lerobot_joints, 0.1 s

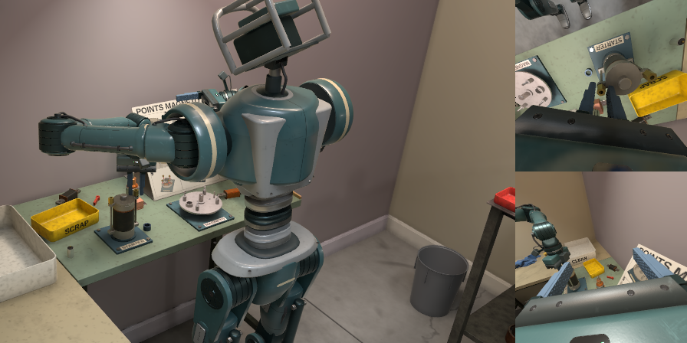R joints 27 11 2 94 90 -79 119, 527 -99 1145, 27 96 -7, 96 -27 6, 110. L joints 82 44 -101 115 -102 78 -137, 390 156 971, 0 0 -100, 50 87 0, 20. Torso joints 509. Base. Camera -1000 974 1891, 65 -61 -46, -64 -76 11
{"right_j1.pos": 26.6, "right_j2.pos": 11.3, "right_j3.pos": 1.7, "right_j4.pos": 94.4, "right_j5.pos": 89.6, "right_j6.pos": -79.5, "right_j7.pos": 119.5, "right_grip.pos": 100, "left_j1.pos": 82.1, "left_j2.pos": 43.8, "left_j3.pos": -100.9, "left_j4.pos": 114.7, "left_j5.pos": -102.3, "left_j6.pos": 77.5, "left_j7.pos": -137.3, "left_grip.pos": 19, "t1.pos": 508.7, "forward.pos": 0.0, "left.pos": 0.0, "turn_left.pos": 0.0}

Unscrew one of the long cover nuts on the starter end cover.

{"right_j1.pos": 26.6, "right_j2.pos": 11.3, "right_j3.pos": 1.7, "right_j4.pos": 94.4, "right_j5.pos": 89.6, "right_j6.pos": -79.5, "right_j7.pos": 119.5, "right_grip.pos": 100, "left_j1.pos": 82.1, "left_j2.pos": 43.9, "left_j3.pos": -100.9, "left_j4.pos": 114.7, "left_j5.pos": -102.3, "left_j6.pos": 77.5, "left_j7.pos": -136.9, "left_grip.pos": 0, "t1.pos": 508.7, "forward.pos": -0.1, "left.pos": 0.0, "turn_left.pos": 0.0}
